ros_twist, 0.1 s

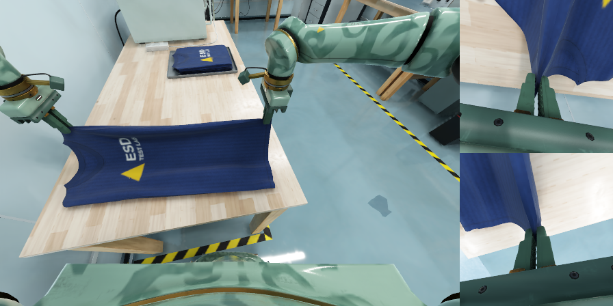R 542 -118 136, 0 1 -100, 100 9 0, 4. L 502 507 137, 0 0 -100, -100 -8 0, 7. Base. Head 0 56. Camera 171 0 483, 57 0 -82, 0 -100 0

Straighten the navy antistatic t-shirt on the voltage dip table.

right_twist: {linear: {x: -0.077, y: -0.008, z: 0.091}, angular: {x: 0.00, y: 0.00, z: 0.00}}
right_gripper: {position: 0.006}
left_twist: {linear: {x: -0.071, y: -0.004, z: 0.089}, angular: {x: 0.00, y: 0.00, z: 0.00}}
left_gripper: {position: 0.007}
cmd_vel: {linear: {x: 0.000, y: 0.000}, angular: {z: 0.00}}
head: {pan: 0.00, tilt: 0.00}
